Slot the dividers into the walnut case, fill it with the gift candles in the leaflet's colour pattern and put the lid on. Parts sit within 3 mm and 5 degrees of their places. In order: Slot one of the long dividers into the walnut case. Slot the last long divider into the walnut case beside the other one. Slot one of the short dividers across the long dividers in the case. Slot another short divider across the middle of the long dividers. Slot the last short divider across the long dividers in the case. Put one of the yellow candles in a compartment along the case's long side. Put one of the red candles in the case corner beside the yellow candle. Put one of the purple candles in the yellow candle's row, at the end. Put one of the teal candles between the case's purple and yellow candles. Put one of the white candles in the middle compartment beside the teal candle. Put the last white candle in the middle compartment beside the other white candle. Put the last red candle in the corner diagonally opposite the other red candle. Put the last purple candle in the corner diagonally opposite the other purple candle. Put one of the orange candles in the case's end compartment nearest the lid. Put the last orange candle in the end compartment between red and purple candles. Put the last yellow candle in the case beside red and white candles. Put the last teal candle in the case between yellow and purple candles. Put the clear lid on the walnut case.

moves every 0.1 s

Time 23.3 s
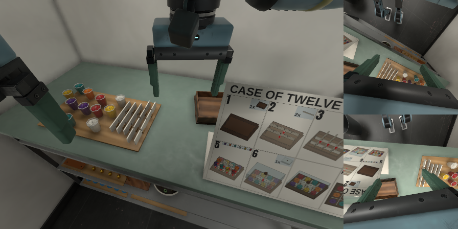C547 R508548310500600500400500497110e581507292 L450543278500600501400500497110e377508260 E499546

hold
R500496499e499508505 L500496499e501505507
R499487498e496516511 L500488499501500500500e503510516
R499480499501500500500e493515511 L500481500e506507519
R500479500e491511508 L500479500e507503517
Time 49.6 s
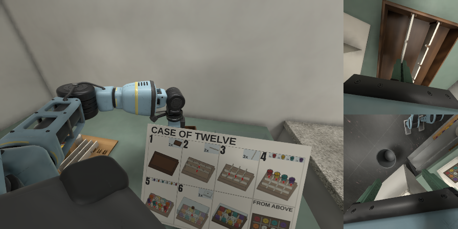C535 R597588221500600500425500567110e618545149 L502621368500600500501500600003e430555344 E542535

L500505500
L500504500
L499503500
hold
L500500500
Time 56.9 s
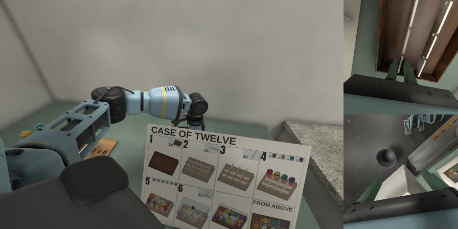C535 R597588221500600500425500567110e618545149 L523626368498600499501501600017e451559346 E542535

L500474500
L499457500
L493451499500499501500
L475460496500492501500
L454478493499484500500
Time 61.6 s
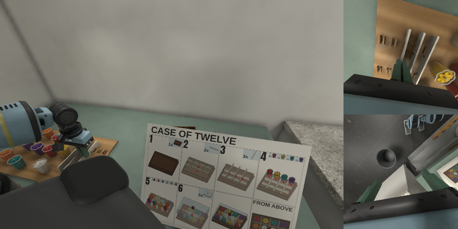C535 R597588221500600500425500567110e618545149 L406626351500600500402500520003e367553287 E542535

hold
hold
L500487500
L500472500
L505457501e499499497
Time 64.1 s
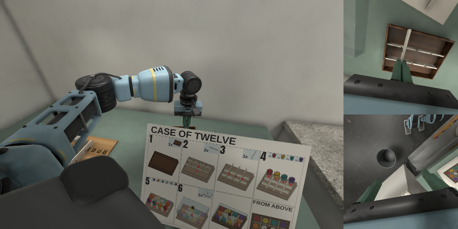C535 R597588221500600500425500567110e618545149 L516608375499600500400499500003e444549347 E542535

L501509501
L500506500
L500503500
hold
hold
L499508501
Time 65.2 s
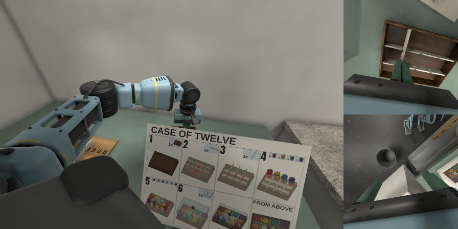C535 R597588221500600500425500567110e618545149 L516617375500600501400500500003e445554346 E542535

L500511500
L499513500e502502500
L500513501
L500510500
L500510500
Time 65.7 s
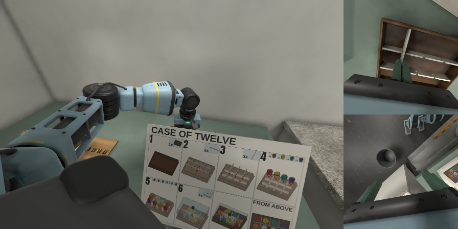C535 R597588221500600500425500567110e618545149 L516624375500600501400500500003e446556346 E542535

L500509501
L500506500
L500503500
hold
hold
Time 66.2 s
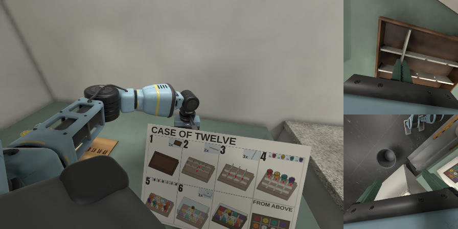C535 R597588221500600500425500567110e618545149 L516627376500600500400500500003e447558346 E542535

L500501500501500500514
hold
L499500500
L500499500500500500500
L500499500
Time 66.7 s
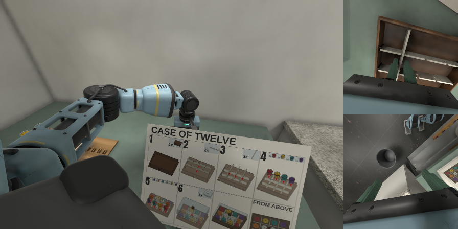C535 R597588221500600500425500567110e618545149 L516627375500600501400500500017e446558346 E542535

hold
hold
hold
L500488500
L500473500
L499457500
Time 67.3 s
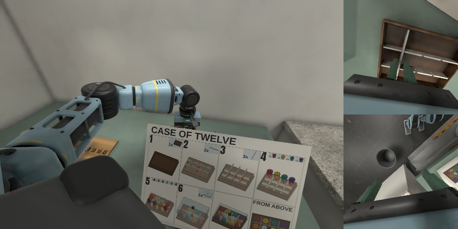C535 R597588221500600500425500567110e618545149 L516619375500600501400500500017e446555346 E542535

L493450498e492478501
L475460495500501500500e474481499
L454477491500503500500e453490495
L441491488499503500500e442497490
L438498487499503500500
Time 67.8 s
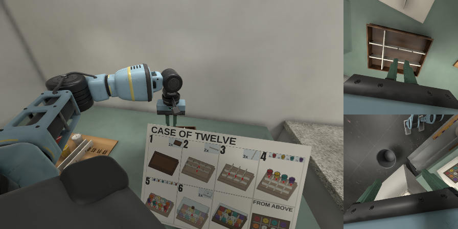C535 R597588221500600500425500567110e618545149 L499604372500600501400500503017e427548344 E542535

L438501487500503501500
L437501487500504501500
L437501487499504500500
L437501487499503500500
L438501487499503500500
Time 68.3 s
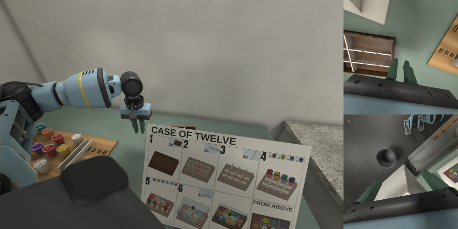C535 R597588221500600500425500567110e618545149 L466604365500600501400500509017e397550330 E542535

L438501487499503500500
L438501487500503500500
L439500487500503500500e463503454
L439500488500503501500e468506453
L439500488499503501500e473506454
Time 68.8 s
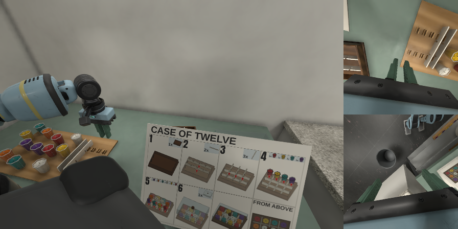C535 R597588221500600500425500567110e618545149 L428604357500600501401500516017e375551305 E542535

L438500488499503500500e477504453
L440501489500503500500e482502456
L448502489500503501500e488502464
L459500492e491501471
L474504495500501500500
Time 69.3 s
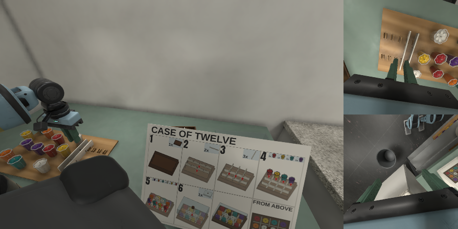C535 R597588221500600501425500567110e619546149 L401605352500600500402500520017e366553284 E542535

L486508498
L494510499
L499508500
L501505500
L501503500
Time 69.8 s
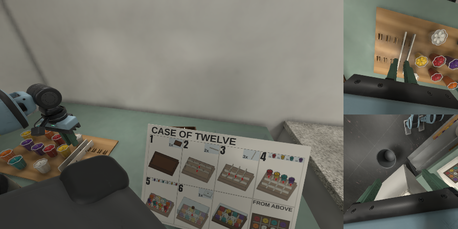C535 R597588221500600500425500567110e618546149 L399609351500600500402500520017e365553281 E542535

L500502500
hold
hold
hold
L501512502
L501524503
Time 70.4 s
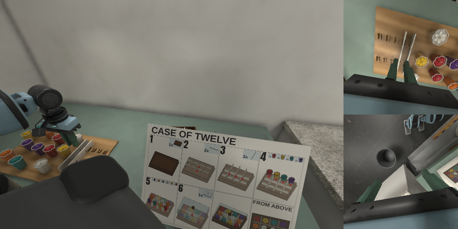C535 R597588221500600500425500567110e618545149 L399609351500600500402500520017e366553282 E542535

L501531503e502504506
L500531501e502506505
L500524500500500500500e501505503
L500516500
L500510500
